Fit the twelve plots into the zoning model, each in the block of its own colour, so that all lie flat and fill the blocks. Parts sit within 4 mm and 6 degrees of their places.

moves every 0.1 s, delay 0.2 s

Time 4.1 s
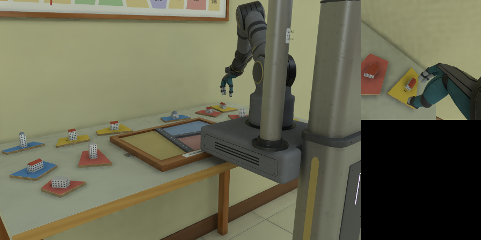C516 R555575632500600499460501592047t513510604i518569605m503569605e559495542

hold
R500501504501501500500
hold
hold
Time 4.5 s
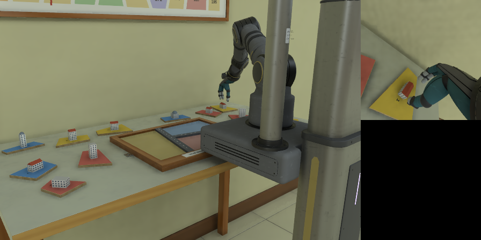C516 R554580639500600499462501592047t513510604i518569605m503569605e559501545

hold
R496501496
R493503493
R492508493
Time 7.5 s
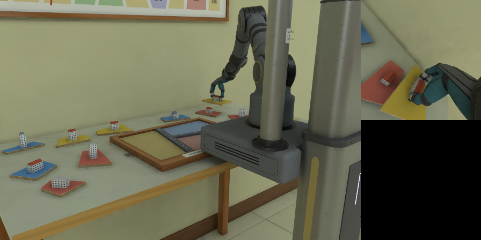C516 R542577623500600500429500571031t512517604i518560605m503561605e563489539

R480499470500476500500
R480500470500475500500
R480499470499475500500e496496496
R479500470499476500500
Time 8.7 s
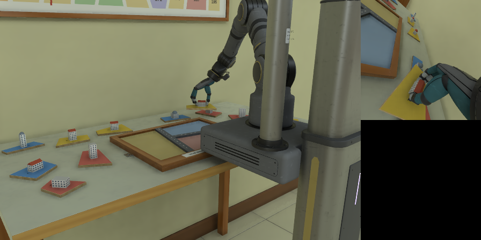C516 R521577593500600500400500493031t513517605i518560605m503561605e560485535

R480501470500475500500
R480501471500476500500
R479501470500476500500
R480501470499476500500
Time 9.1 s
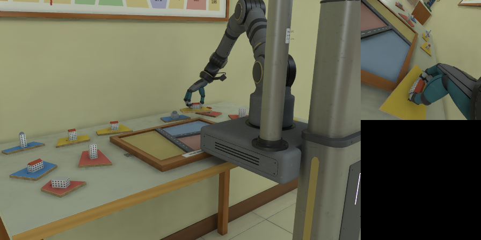C516 R514577582500600500406500465031t513517605i518560605m503561605e557485534

R480501470499476500500
R480501471500476500500
R479500471500476500500
R479500470500476500500
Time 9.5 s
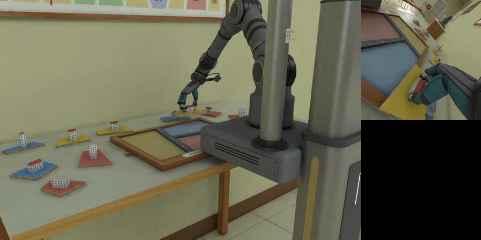C516 R507577572500600500420500440031t513517605i518560605m503561605e554485533

R480500470500476500500
R480501470500476500500
R480501471499476500500
R479501470499476500500e480505495
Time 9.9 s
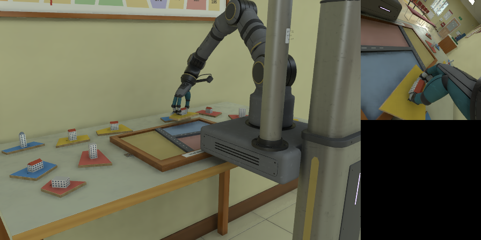C516 R500578562500600500440500420031t513517605i518560605m503561605e549486532

R480501470499476500500
R480501470500476500500
R480501471500476500500
R480501470500476500500
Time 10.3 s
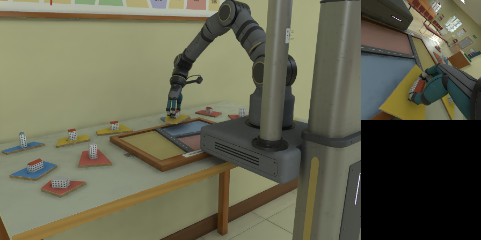C516 R493578552500600500465500406031t513517605i518560605m503561605e543488531

R480501470500476500500
R480500470500476500500
R480500471500476500500
R480501471500476500500
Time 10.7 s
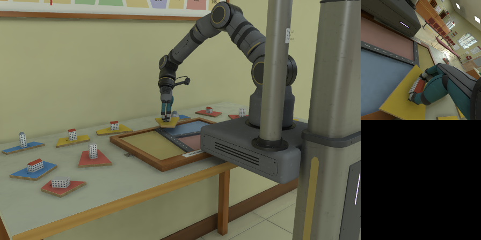C516 R486579542500600500493500400031t513517605i518560605m503561605e536490528

R480501470500476500500
R480501471500476501500
R481500472500477501500
R485500477500481500500
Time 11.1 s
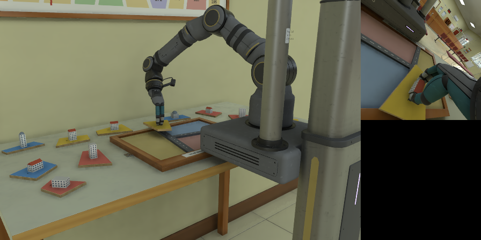C516 R479579532500600500521500402031t513517605i518560605m503561605e529493525

R489501482500486500500
R493504489500491500500
R497506495
R499506499
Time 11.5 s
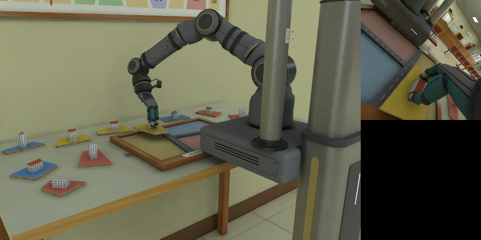C516 R474580524500600500542500409031t513517605i518560605m503561605e524496523

hold
hold
hold
R501499500
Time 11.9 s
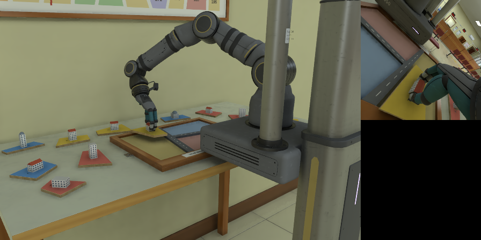C516 R473582523500600500544500410031t513517605i518560605m503561605e523498523

hold
R502500500
R503501498500501500500
R504502497
R504503497
R503504499
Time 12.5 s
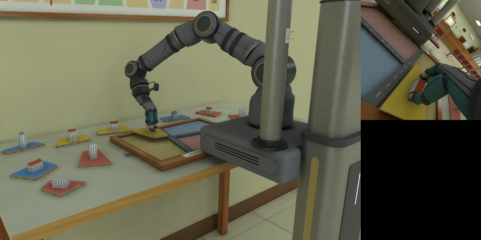C516 R474582522500600500543500410031t513517605i518560605m503561605e524497523

R502506500
R501506502
R501505504
R501503504
